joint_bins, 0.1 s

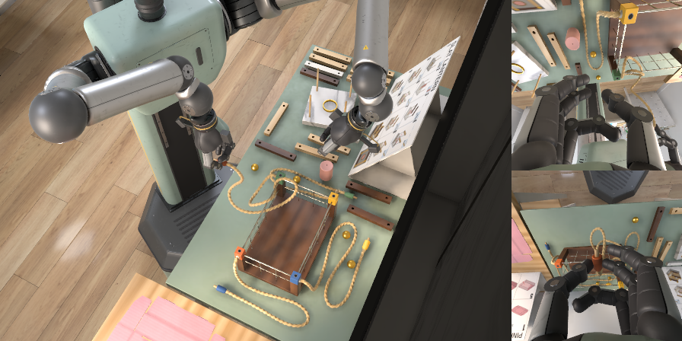R joints 131 17 -102 137 -61 19 93, 337 -17 266, 12 7 -99, -50 86 0, 11, tips 0 -14 146, 23 24 147, 0 15 147, -23 -21 97. L joints 126 46 -131 105 -69 47 -105, 441 242 230, -36 -29 -89, 38 -91 14, 15, tips 0 16 145, 23 -19 147, 0 -16 147, -23 22 98. Torso joints 721. Base. Camera 1058 -305 1442, -46 25 -85, 55 83 -6

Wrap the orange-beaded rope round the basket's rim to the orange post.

128 128 128 128 128 128 128 0 128 128 128 128 128 128 128 128 128 128 128 128 128 128 128 128 128 128 128 30 128 128 128 128 128 128 128 128 128 128 128 128 128 128 128 128
